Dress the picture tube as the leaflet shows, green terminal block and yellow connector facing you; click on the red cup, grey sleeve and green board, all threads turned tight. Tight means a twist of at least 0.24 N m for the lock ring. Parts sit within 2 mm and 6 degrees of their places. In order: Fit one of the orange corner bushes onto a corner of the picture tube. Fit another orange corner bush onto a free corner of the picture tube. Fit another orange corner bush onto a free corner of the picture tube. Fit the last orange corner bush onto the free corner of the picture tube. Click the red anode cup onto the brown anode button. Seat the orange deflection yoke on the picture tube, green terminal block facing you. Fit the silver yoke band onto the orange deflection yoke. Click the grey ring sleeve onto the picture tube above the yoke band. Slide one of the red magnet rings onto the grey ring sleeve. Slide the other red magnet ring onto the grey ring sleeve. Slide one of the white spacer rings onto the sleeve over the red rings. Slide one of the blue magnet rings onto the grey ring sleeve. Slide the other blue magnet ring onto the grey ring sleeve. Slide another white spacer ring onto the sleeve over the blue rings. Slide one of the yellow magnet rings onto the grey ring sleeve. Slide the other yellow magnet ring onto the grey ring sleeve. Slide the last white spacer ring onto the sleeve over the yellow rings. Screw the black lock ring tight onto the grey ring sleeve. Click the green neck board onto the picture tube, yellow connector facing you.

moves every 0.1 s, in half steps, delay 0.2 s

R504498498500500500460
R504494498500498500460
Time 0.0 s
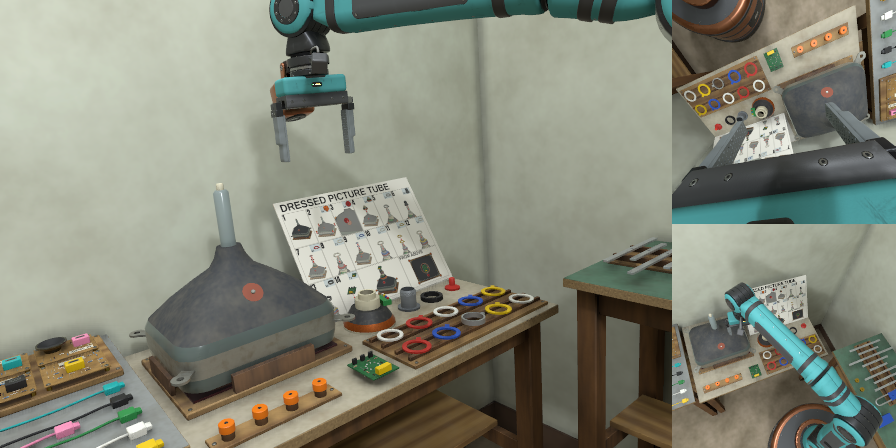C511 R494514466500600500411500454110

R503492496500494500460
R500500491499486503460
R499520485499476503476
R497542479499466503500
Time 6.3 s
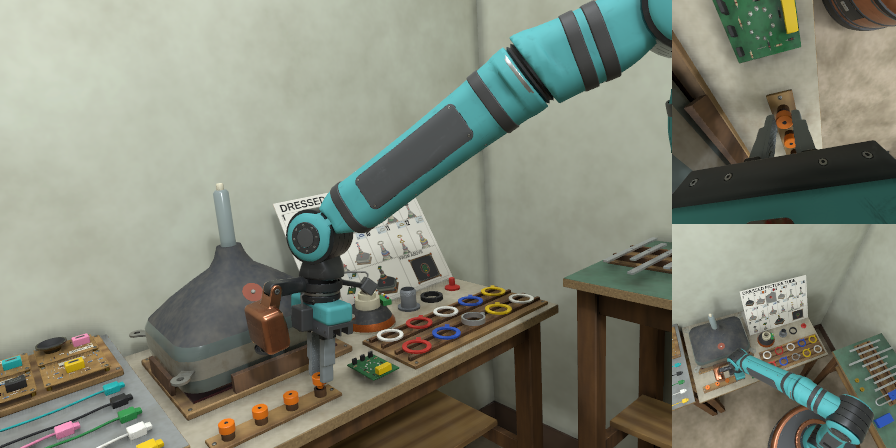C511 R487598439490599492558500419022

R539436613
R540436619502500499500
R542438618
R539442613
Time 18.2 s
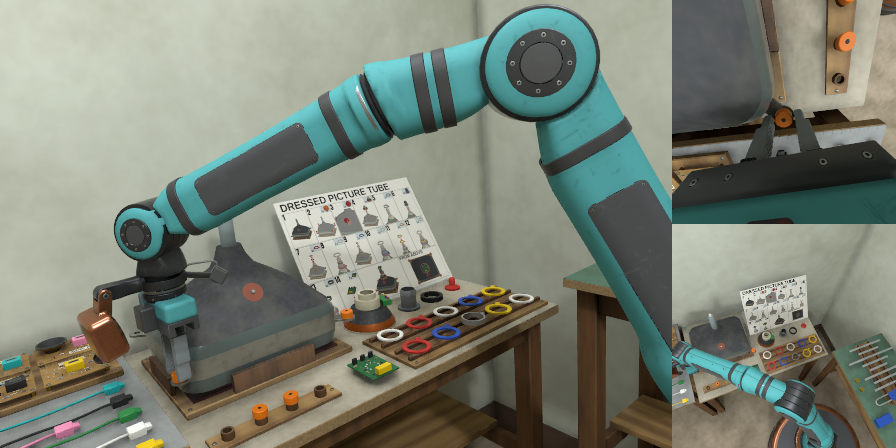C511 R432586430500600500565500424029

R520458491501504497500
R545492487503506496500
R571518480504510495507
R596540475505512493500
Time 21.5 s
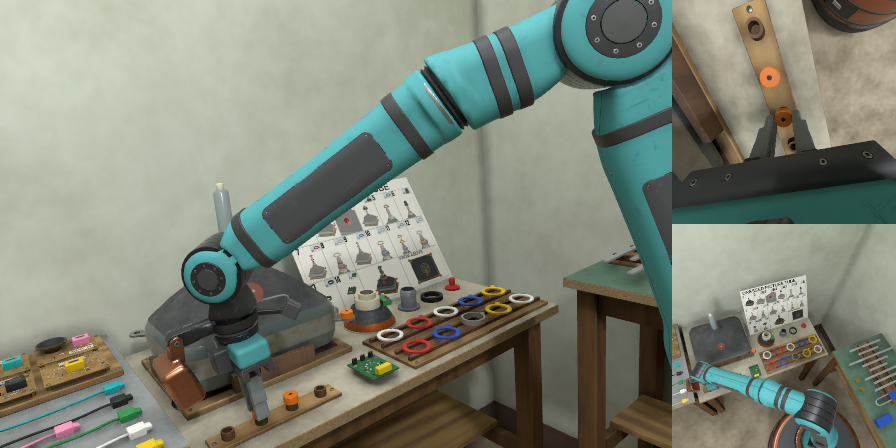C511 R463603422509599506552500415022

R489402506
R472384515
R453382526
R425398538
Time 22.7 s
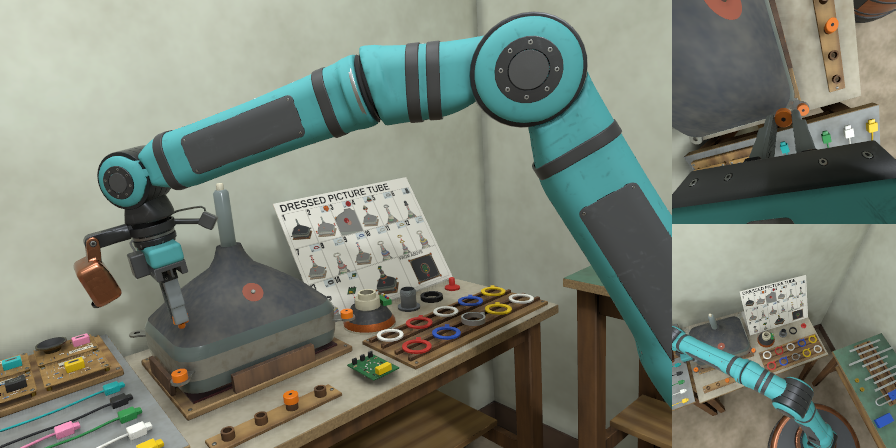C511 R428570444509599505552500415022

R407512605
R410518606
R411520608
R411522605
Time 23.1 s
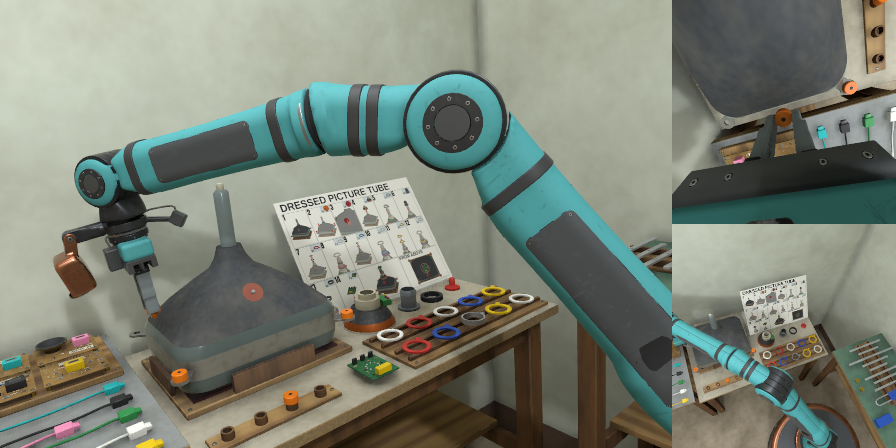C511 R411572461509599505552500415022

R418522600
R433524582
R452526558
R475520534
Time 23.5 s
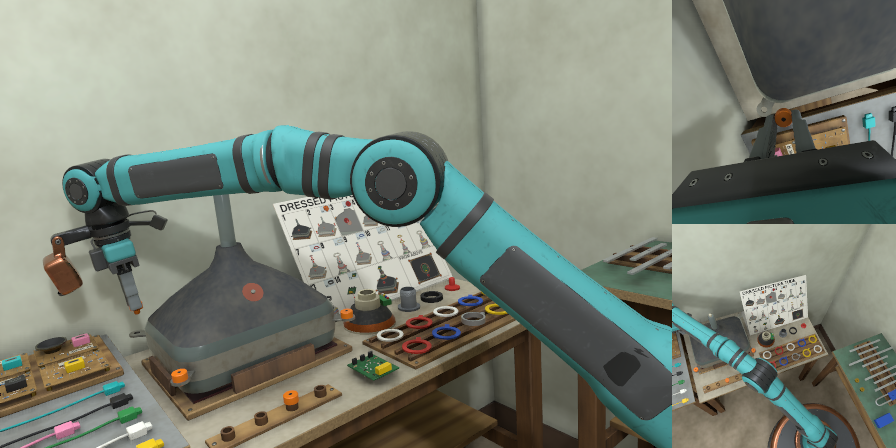C511 R395576479509599505552500415022

R490514515
hold
R500502500
hold
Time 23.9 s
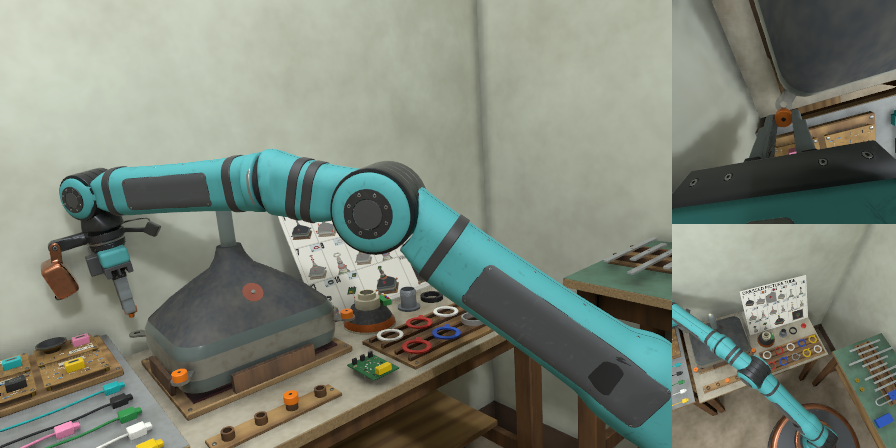C511 R393579482509599506552500415022

R502498499
hold
hold
hold
R504506500
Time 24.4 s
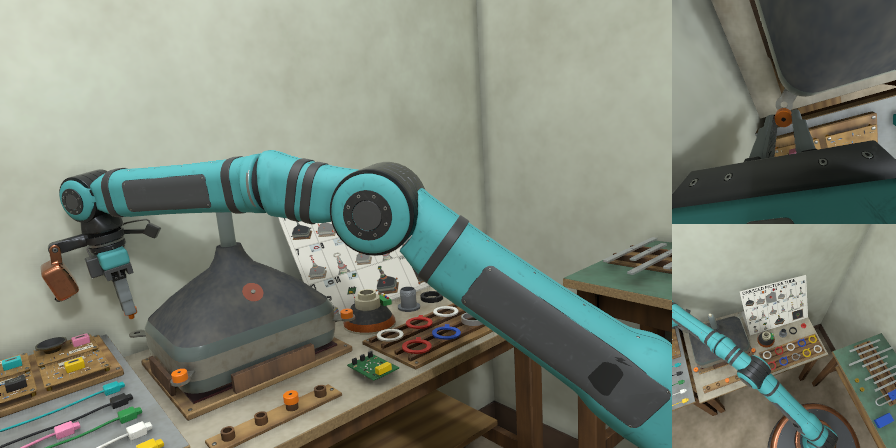C511 R393579482509599506552500415022

R507518501
R508532502
R508540502
R507538501
R504530500
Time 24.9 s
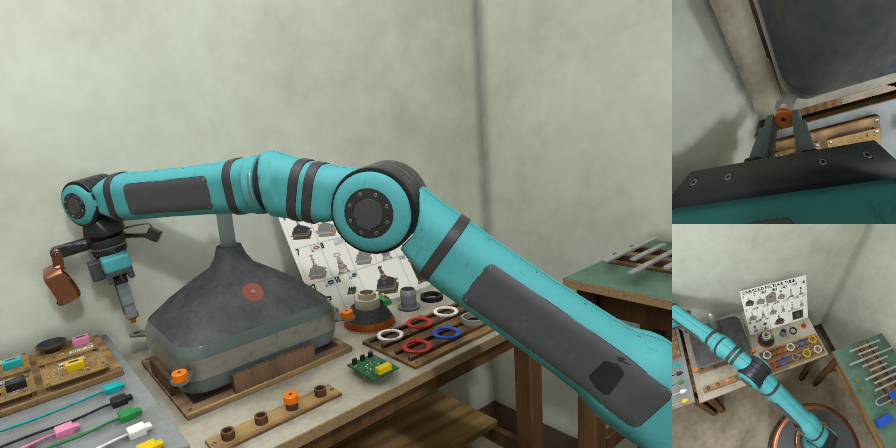C511 R394584483509599506552500415022

hold
hold
R502500499
hold
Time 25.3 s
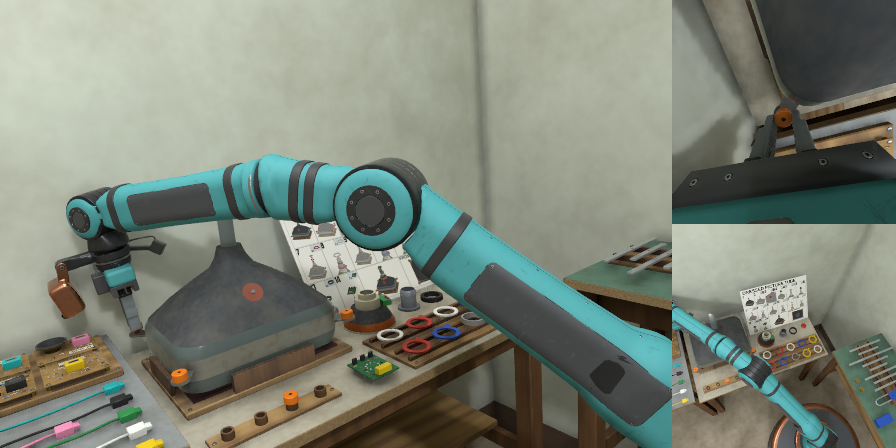C511 R394588483509599506552500415022

hold
R502502499
R502506499
hold
R502502499500498500510
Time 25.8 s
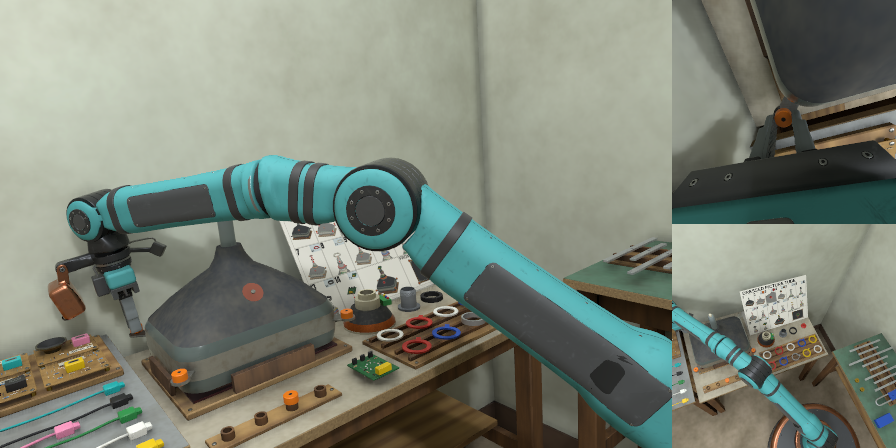C511 R394589483509599506552500415022

R504498498498498501507
hold
hold
R503492501
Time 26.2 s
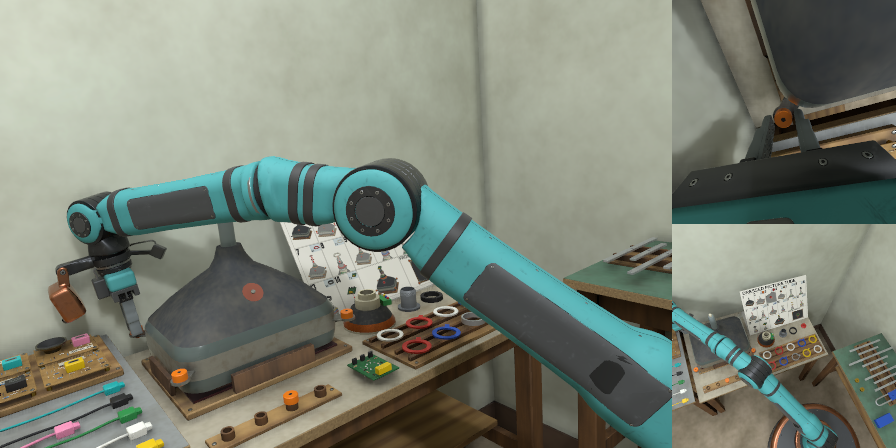C511 R394590483509599505553500415029

R503482501
R502468499
R498442496
R499420494
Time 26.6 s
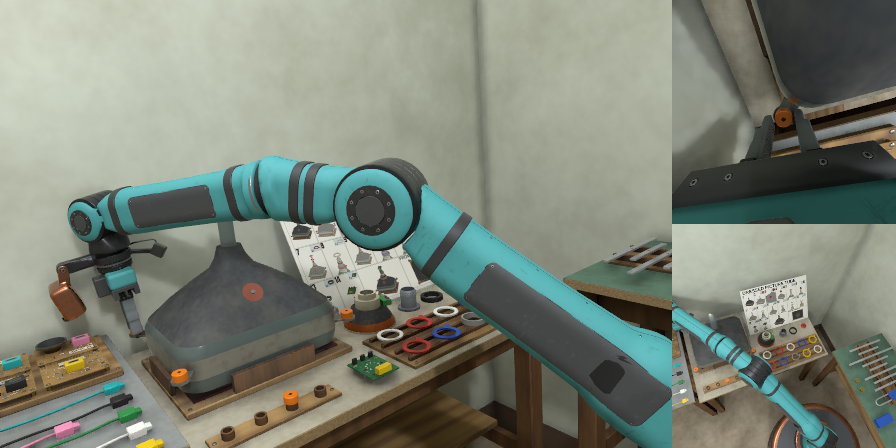C511 R394587483509599505553499415029

R510410485502502499500
R529414473502502499507
R557428453502504499500
R581442435
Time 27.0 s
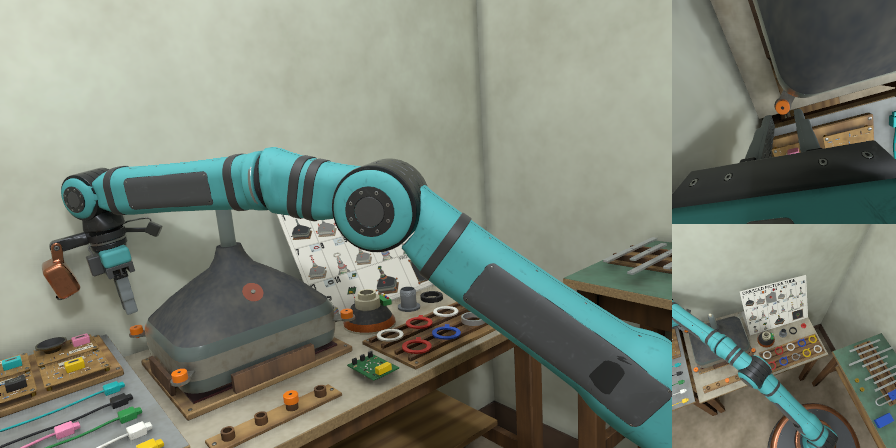C511 R395575481509599505552500415029

R599456423502504499500
R607466417
R609474416501504497500
R608478414
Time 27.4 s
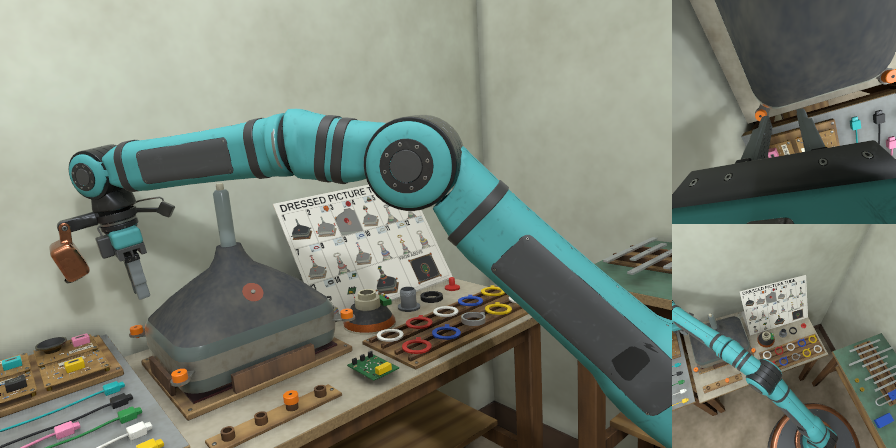C511 R409567469510599506551500414036

R609482416499504498500
R610488417499504498500
R614496420501504497500
R615506422501504497500
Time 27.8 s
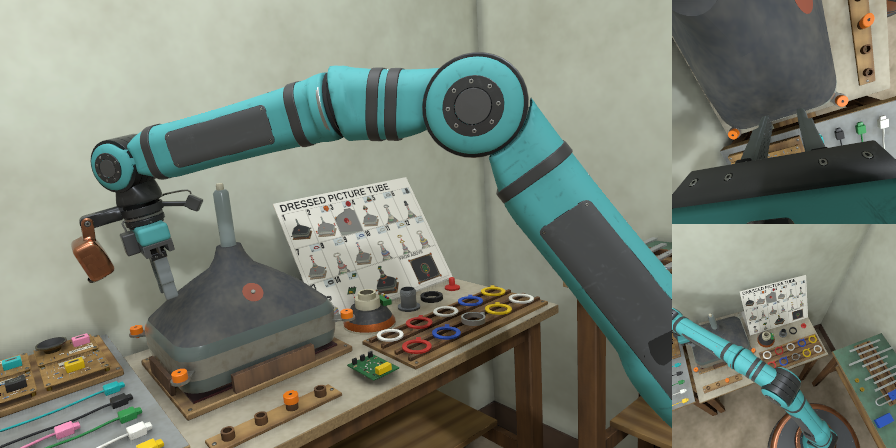C511 R430565454511599506549500413036

R615518426501504497500
R615528431
R611542437501504497500
R610554442
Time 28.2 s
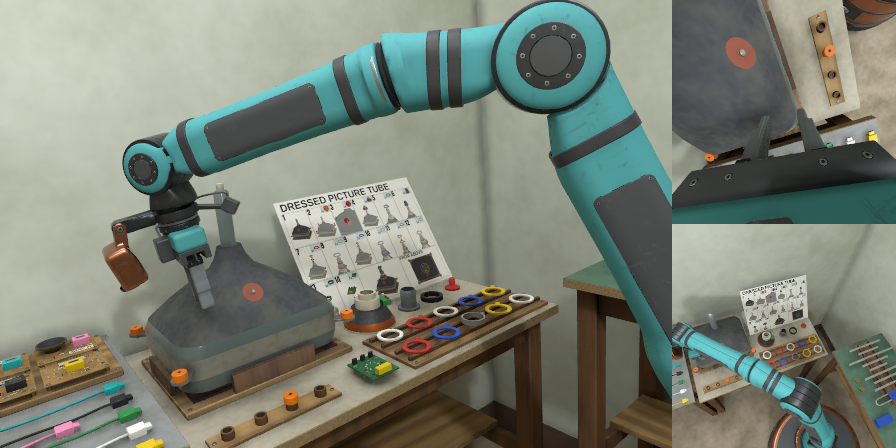C511 R449569442512599507547500412036

R607566449501504497500
R601576456499504498500
R589586463499504498500
R575590471500504500500
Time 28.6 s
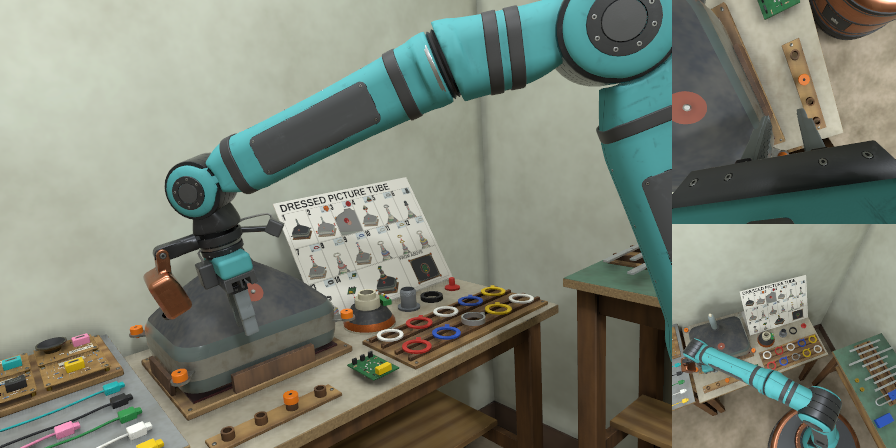C511 R466580434514599507545500411036

R552580479502502499500
R534564486502502499500
R517540493
R508524498
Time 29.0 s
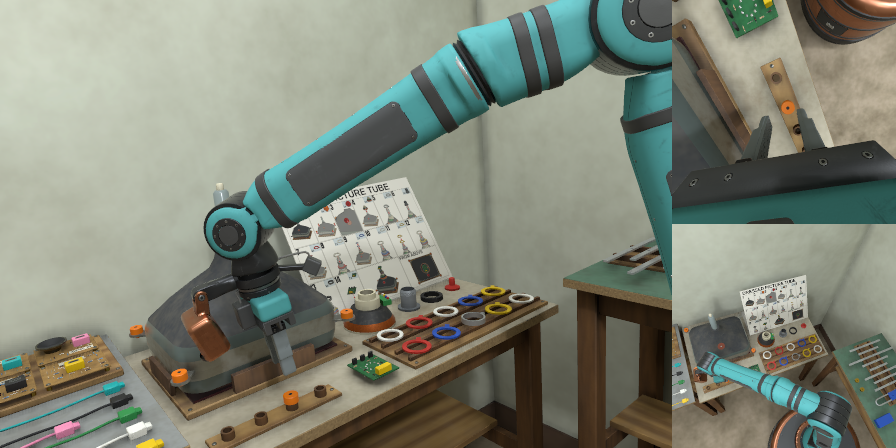C511 R475594430515599507544500410036

hold
hold
hold
hold
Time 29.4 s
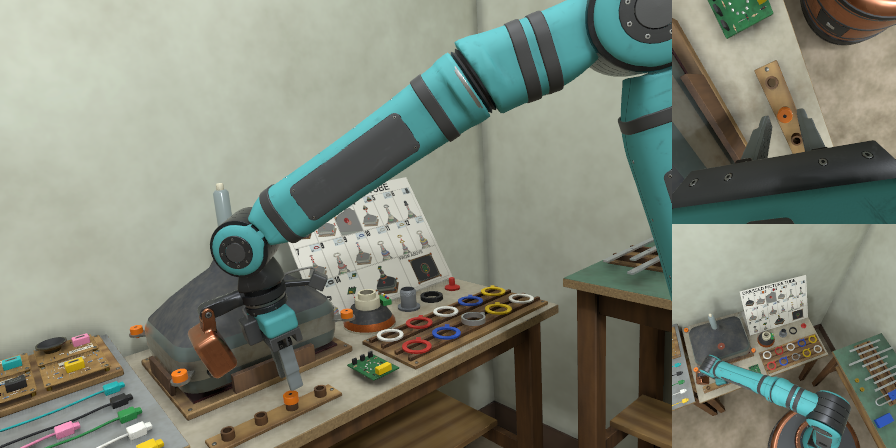C511 R475596430515599507544500410036

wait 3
R502510499
R502524499
R502536499
R502536499
R503524501
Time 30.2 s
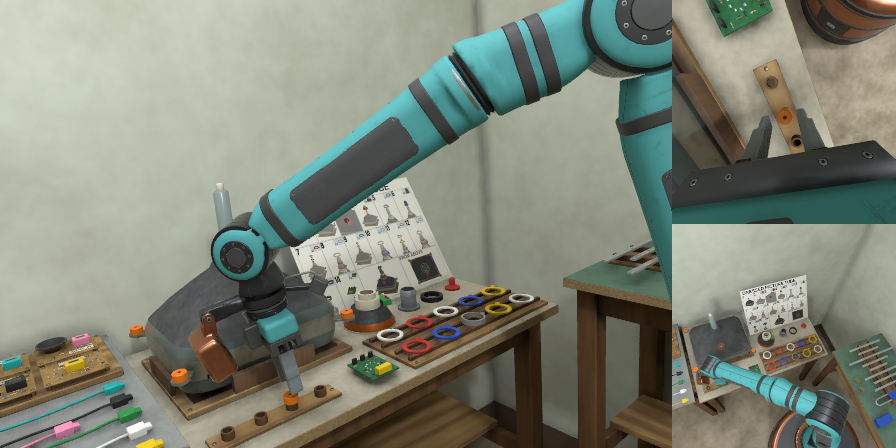C511 R475600430515599507544500410036

hold
hold
R502498499500500500478
hold
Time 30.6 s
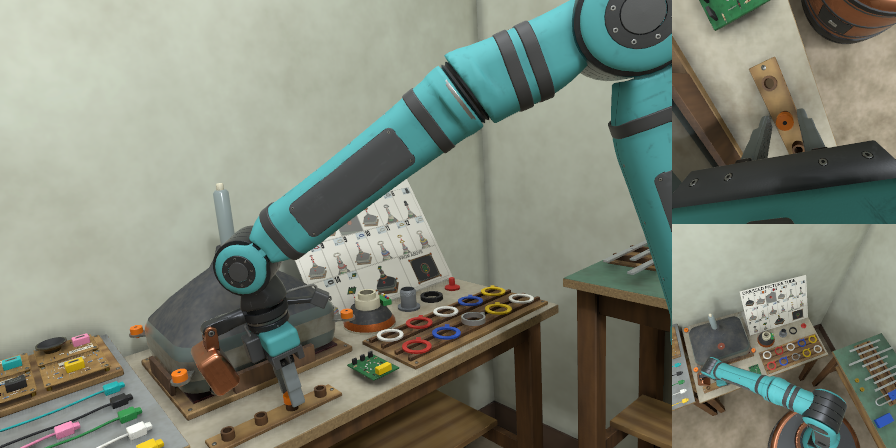C511 R475603430515599507544500410036

hold
hold
R502494499
R502482499
R503464501
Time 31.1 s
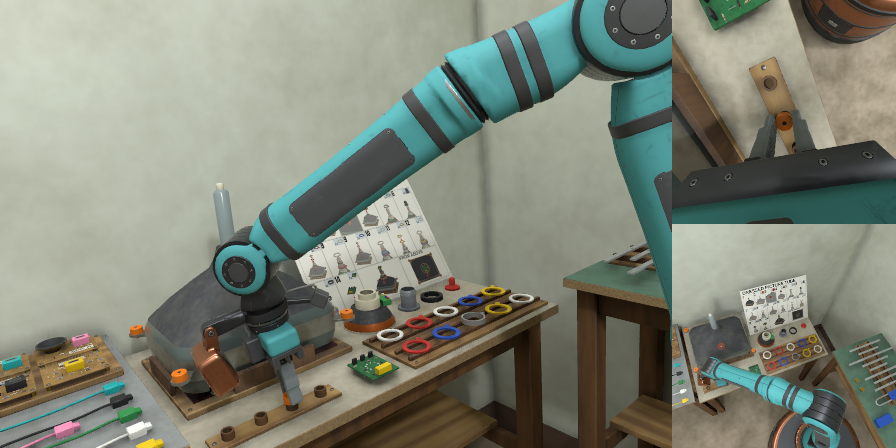C511 R475603430515599507544500410023

R501432511
R499404523
R499384544
R497378561
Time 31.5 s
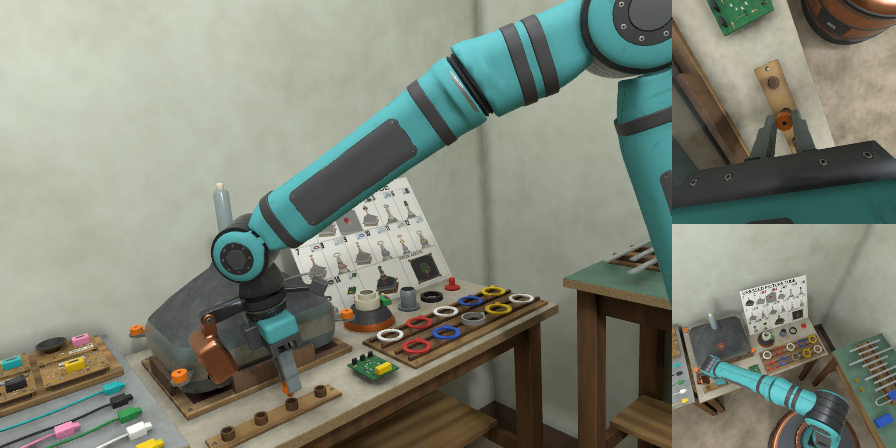C511 R475594432515599507544500410023

R494380576
R493382583
R493384588
R494386590
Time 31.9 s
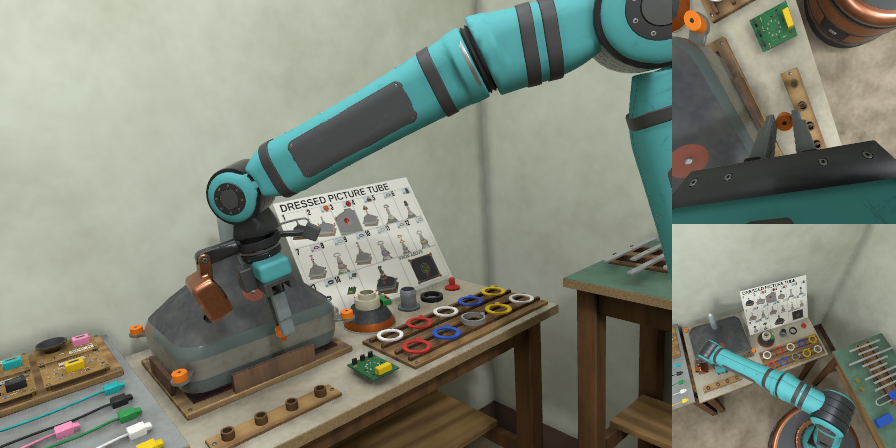C511 R473572445515599507544500410023

R494386590
R494386590
R494386590
R493388592
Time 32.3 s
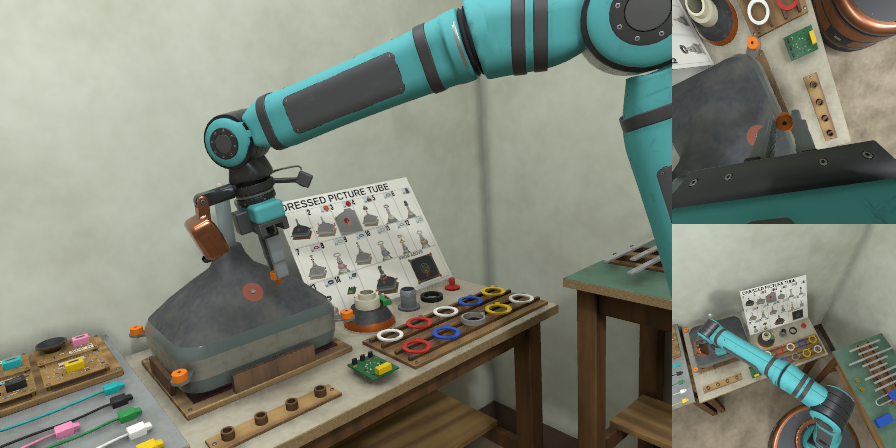C511 R472555458515599507544500410023

R491394596
R486404603
R480422613
R474440624
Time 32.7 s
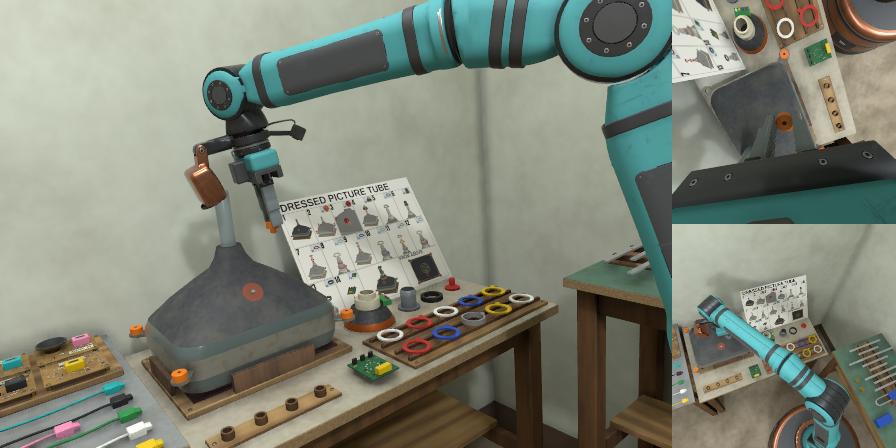C511 R470537474515599507544500410023

R469466631
R463492634
R457520630
R457544626
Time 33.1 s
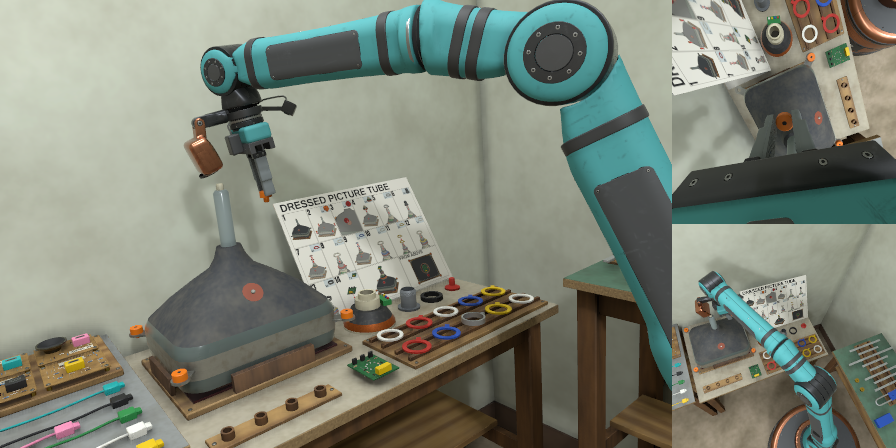C511 R464530498515599507544500410023

R457566614
R462584602
R470602582
R479618562
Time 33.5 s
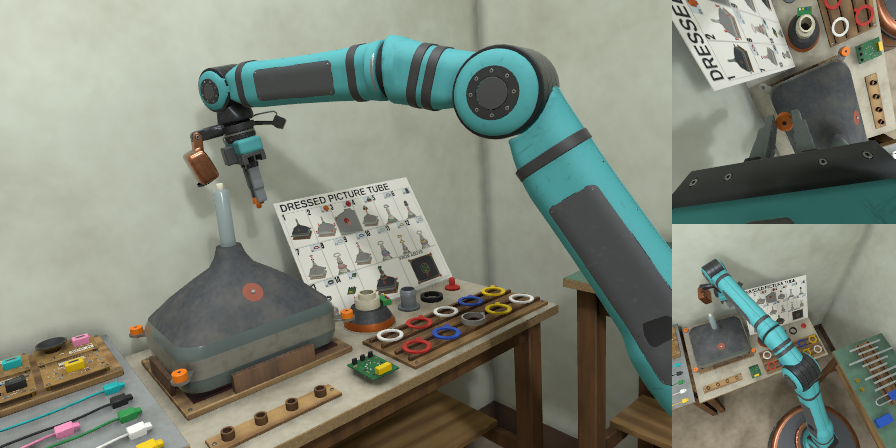C511 R457540515515599507544500410023

R488628536
R495626516
R500608504
R503582501
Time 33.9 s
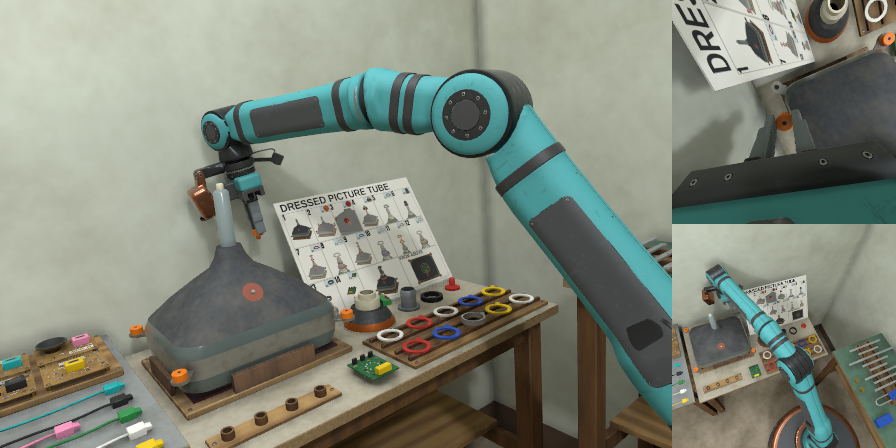C511 R453563524515599507544500410023

R502550499
R502526499
hold
hold
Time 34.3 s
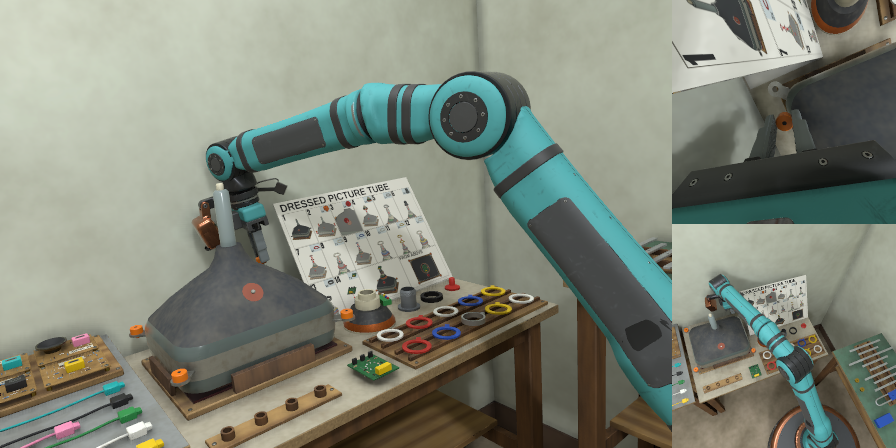C511 R453572524515599507544500410023

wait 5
R509504504
R517512511
R529522523
R538530532
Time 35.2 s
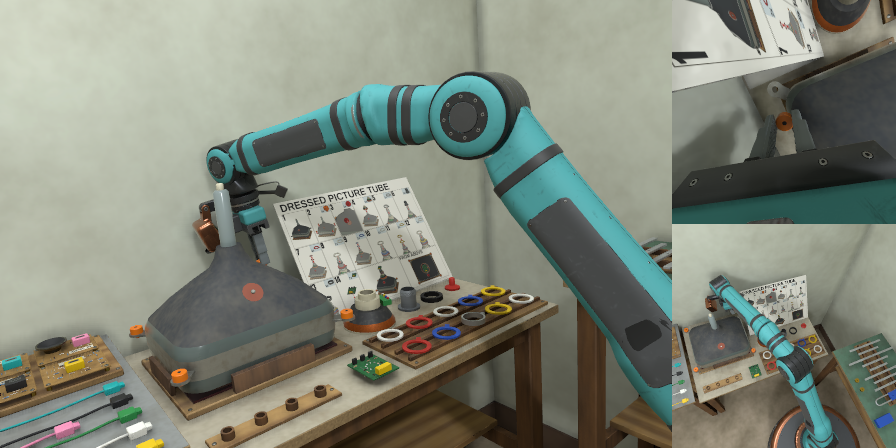C511 R455574525515599507544500410023

R538540532
R533546527
R523546517
R515546510
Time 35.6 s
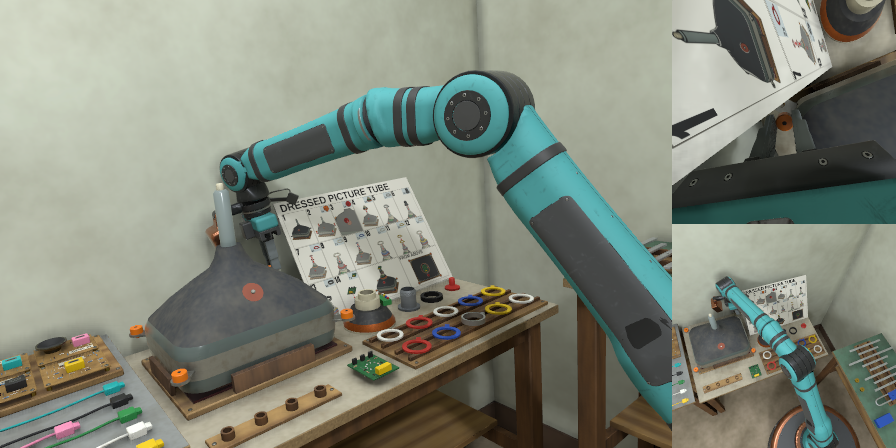C511 R460580530515599507544500410023

R506536503
R503528501
R502514499
hold
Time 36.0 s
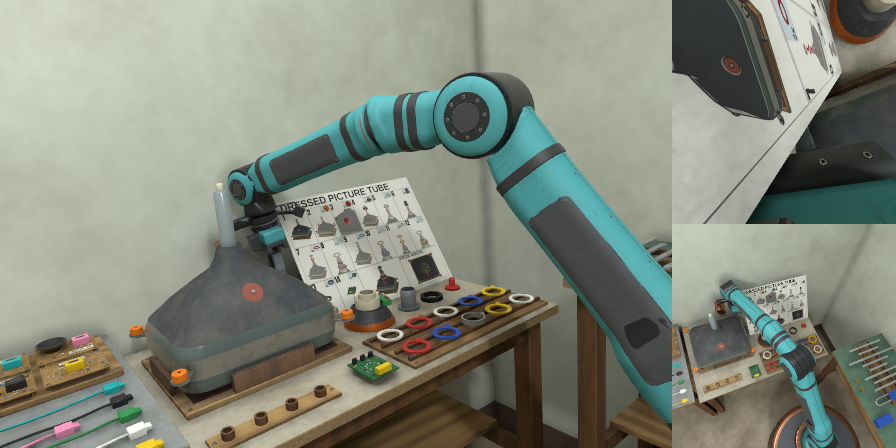C511 R461587531515599507544500410023

hold
hold
R502502499
R502508499
hold
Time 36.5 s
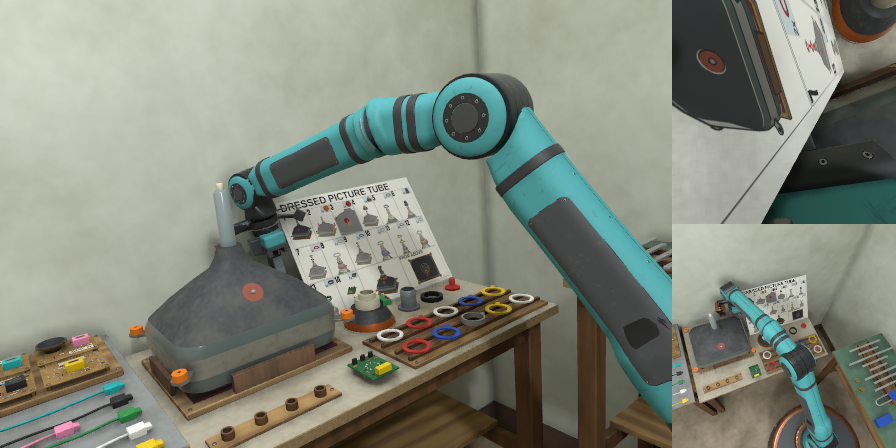C511 R461588531515599507544500410023

R502502499500500500510
R502498499500500500507
R502496499
R502484499
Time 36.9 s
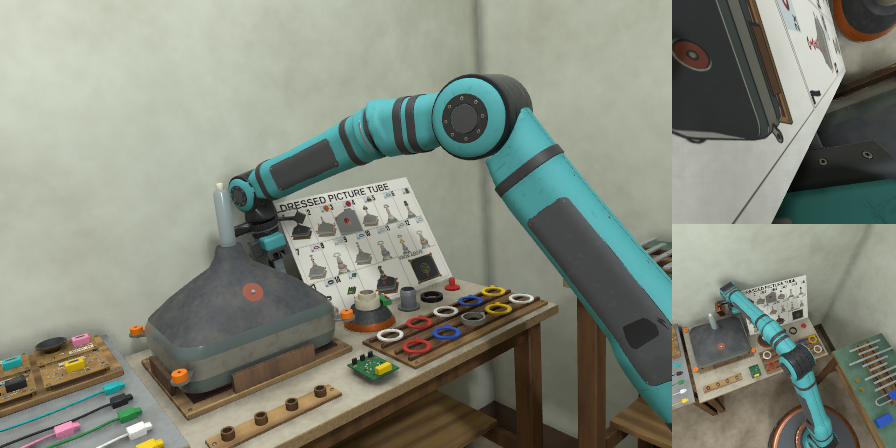C511 R461590531515599507544500410030

R502466499
R496442493
R488426486
R470422471
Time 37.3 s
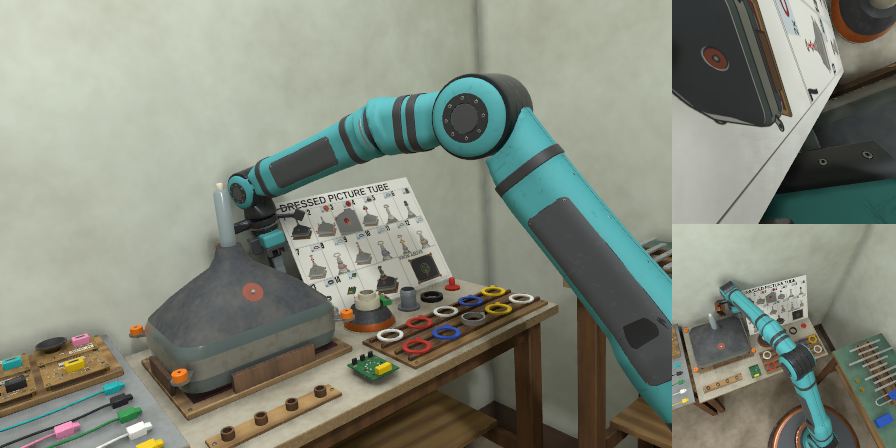C511 R461586531515599507544500410030

R460430460500500500505
R465442460
R486454466498500501500
R527466470499498503500
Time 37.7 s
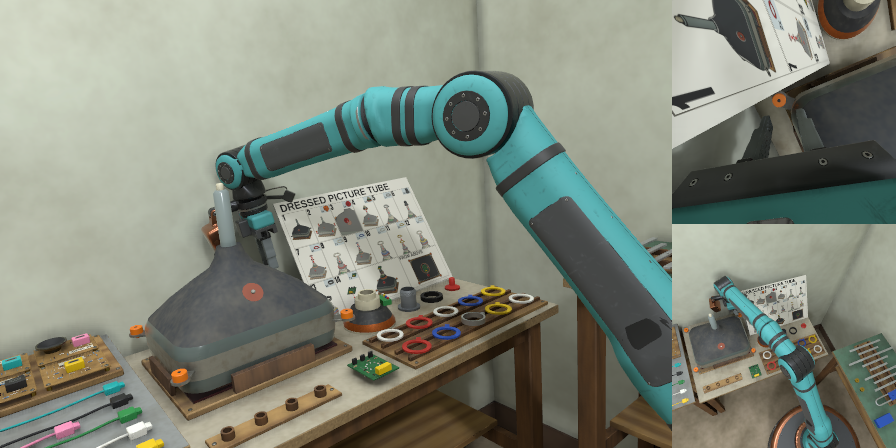C511 R455574525515599507544500410035

R564476463497498504500
R597486452497496504500
R615492444497496504500
R626496443497496504500
